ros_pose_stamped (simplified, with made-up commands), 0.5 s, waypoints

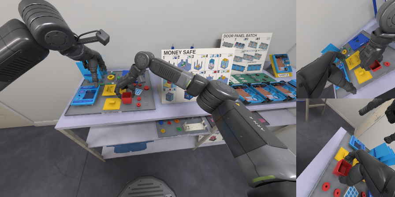R 549 81 78, 0 0 -100, 1 100 0, 45, tips 15 16 124, 23 77 125, 6 77 125, -10 40 58, -21 40 53. L 535 173 221, 0 0 -100, -100 0 0, 96, tips 15 12 123, 23 -106 124, 6 -106 125, -10 -40 66, -21 -39 60. Base. Head -4 38. Camera 158 -5 470, 68 -6 -73, -7 -100 1
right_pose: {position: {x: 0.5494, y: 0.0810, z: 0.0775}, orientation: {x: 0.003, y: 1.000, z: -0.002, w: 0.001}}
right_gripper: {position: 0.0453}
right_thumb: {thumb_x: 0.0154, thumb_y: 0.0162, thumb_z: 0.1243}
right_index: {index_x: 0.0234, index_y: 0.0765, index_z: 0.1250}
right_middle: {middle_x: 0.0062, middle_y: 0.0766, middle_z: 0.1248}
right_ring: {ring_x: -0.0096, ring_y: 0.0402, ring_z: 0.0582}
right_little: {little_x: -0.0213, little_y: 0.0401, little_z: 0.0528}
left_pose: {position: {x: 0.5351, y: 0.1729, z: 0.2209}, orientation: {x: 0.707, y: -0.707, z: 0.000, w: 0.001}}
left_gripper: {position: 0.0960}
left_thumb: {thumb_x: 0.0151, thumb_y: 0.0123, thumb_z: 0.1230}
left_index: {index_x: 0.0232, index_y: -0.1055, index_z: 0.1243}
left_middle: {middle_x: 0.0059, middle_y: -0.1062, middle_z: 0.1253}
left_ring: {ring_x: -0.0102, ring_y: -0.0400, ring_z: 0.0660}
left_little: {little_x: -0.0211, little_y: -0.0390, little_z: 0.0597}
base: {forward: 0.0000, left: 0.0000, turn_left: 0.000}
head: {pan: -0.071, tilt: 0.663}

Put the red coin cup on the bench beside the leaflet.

right_pose: {position: {x: 0.5489, y: 0.0808, z: 0.1054}, orientation: {x: 0.003, y: 1.000, z: -0.003, w: 0.001}}
right_gripper: {position: 0.0309}
right_thumb: {thumb_x: 0.0162, thumb_y: 0.0302, thumb_z: 0.1223}
right_index: {index_x: 0.0226, index_y: 0.0690, index_z: 0.1240}
right_middle: {middle_x: 0.0061, middle_y: 0.0691, middle_z: 0.1230}
right_ring: {ring_x: -0.0105, ring_y: 0.0414, ring_z: 0.0568}
right_little: {little_x: -0.0217, little_y: 0.0421, little_z: 0.0507}
left_pose: {position: {x: 0.5349, y: 0.1729, z: 0.2209}, orientation: {x: 0.707, y: -0.707, z: 0.000, w: 0.002}}
left_thumb: {thumb_x: 0.0151, thumb_y: 0.0120, thumb_z: 0.1231}
left_index: {index_x: 0.0231, index_y: -0.1057, index_z: 0.1242}
left_middle: {middle_x: 0.0060, middle_y: -0.1062, middle_z: 0.1253}
left_ring: {ring_x: -0.0102, ring_y: -0.0401, ring_z: 0.0657}
left_little: {little_x: -0.0208, little_y: -0.0390, little_z: 0.0597}
base: {forward: 0.0000, left: 0.0001, turn_left: 0.000}
head: {pan: -0.069, tilt: 0.661}
